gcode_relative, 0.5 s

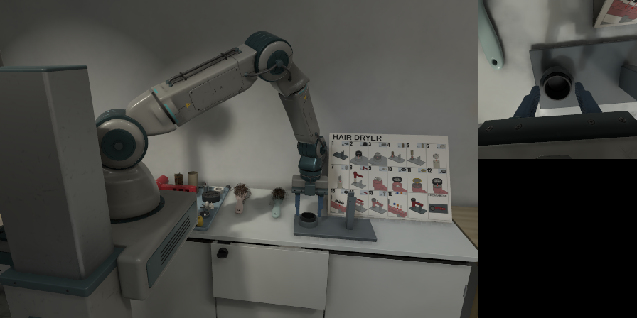R 443 -408 55, 1 0 -100, 2 -100 0, 58. Base. Camera -568 -400 557, 93 20 -31, 21 -98 -2

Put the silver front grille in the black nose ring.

G91 G1 X2.2 Y91.4 Z28.8
